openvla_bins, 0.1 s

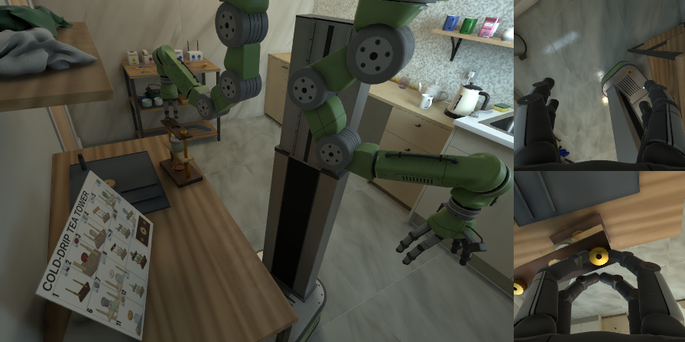R -379 -244 1244, -7 81 58, -27 -57 77, 23, tips 18 -20 146, 18 19 146, -18 7 141, -18 -7 141. L 448 215 715, -7 82 57, -100 -4 -6, 126, tips 18 74 147, 18 -74 147, -18 -74 147, -18 74 147. Base. Camera 791, 7 -82 -57

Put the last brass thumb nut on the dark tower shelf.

128 128 128 128 123 123 52 128 126 128 128 130 128 128 128 128 128 128 128 128 128 128 128 128 128 255 128 128 128 128 128 128 128 128 128 128 128 128 128 128 128
